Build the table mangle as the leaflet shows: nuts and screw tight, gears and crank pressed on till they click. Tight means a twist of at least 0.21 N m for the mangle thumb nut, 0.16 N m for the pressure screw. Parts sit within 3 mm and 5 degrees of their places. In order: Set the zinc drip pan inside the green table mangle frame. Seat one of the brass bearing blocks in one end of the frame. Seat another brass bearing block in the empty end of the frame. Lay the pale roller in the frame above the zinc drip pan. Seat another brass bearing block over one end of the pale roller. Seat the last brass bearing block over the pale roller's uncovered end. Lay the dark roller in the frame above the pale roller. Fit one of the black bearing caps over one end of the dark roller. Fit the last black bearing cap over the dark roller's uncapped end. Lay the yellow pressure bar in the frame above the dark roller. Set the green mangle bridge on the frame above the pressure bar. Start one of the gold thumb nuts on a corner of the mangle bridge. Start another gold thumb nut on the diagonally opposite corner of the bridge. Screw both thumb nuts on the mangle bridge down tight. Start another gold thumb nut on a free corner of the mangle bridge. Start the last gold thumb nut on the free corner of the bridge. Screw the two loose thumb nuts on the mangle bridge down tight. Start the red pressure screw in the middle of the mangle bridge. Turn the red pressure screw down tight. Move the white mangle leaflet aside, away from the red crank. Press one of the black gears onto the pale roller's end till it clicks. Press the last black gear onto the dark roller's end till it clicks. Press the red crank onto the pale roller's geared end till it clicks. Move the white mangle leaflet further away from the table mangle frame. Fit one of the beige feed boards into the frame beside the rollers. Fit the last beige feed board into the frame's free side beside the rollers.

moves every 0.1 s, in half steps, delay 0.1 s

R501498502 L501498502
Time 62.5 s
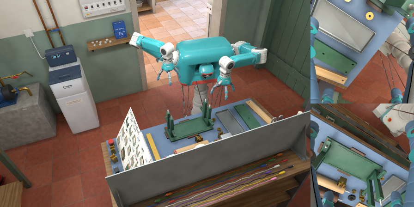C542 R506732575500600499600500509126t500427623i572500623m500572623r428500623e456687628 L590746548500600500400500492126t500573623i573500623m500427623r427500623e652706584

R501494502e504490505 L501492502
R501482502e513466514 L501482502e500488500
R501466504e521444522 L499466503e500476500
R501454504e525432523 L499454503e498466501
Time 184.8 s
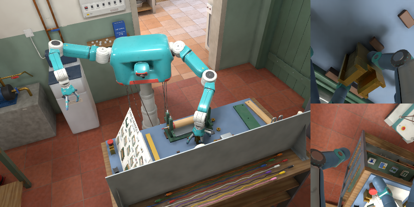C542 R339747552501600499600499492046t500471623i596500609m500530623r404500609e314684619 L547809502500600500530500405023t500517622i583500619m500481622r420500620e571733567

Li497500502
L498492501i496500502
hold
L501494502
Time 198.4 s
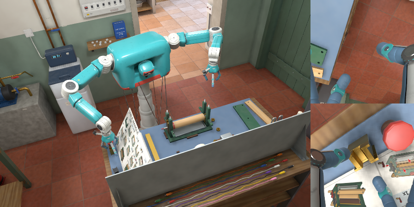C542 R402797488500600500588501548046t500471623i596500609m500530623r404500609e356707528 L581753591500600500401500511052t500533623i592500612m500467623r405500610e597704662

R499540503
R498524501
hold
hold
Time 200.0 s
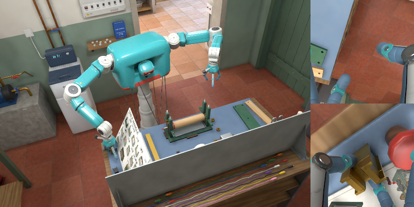C542 R402806489500600500588500547023t500482621i589500615m500518621r414500617e358712527 L581753591500600500401500511052t500533623i592500612m500467623r405500610e597704662

R502468499498498501500
R506438500498492501500t500529479r499500499
R516408503500476500500
R527386503500460500500
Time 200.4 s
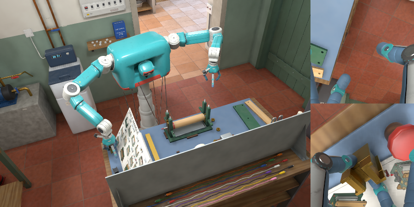C542 R403800488500600500587500549022t500482621i586500617m500518621r417500619e357709527 L581753591500600500401500511052t500533623i592500612m500467623r405500610e597704662

R533376503500450500500
R537376504500446500500
R537378504500444500500e511452500
R538378506500444500500
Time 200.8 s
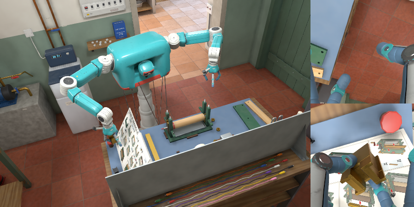C542 R410776489500600499565501576022t500482621i585500617m500518621r420500620e355699529 L581753591500600500401500511052t500533623i592500612m500467623r405500610e597704662

R538378506502444499500
R538380506502444499500
R542380504500440500500
R548384504500432500500
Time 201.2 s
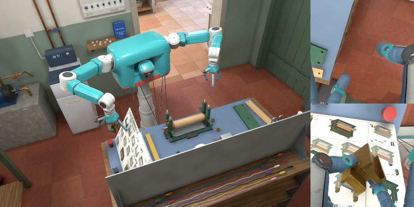C542 R418751490500600500529500596022t500482621i585500617m500518621r420500620e359690529 L581753591500600500401500511052t500533623i592500612m500467623r405500610e597703662

R557400505500424500500
R564422507502416499500
R568448506502412499500e559486481
R568468506500412500500e560490483
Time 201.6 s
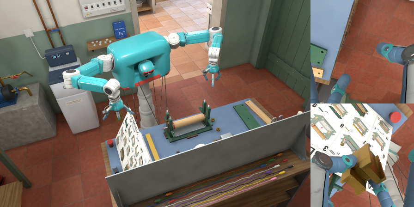C542 R430730490500600500473500596022t500482621i585500617m500518621r420500620e369684525 L581753591500600500401500511052t500533623i592500612m500467623r405500610e597703662

R567484509500416500500e558498484
R564492507500420500500e556504485
R553496505500434500500e545502490
R536496506502454499500e532504493
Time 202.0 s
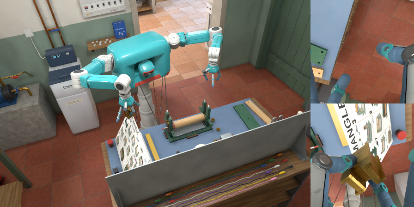C542 R445726491500600500422500562022t500482621i585500617m500518621r420500620e382684522 L581753591500600500401500511052t500533623i592500612m500467623r405500610e597704662

R517494505501476497500
R503494503499492498500
hold
R499496503
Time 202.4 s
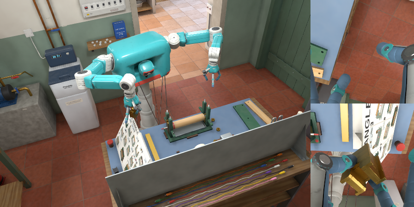C542 R450726492500600501410500543022t500482621i585500617m500518621r420500620e386684521 L581753591500600500401500511052t500533623i592500612m500467623r405500610e597703662

hold
hold
hold
R499494503
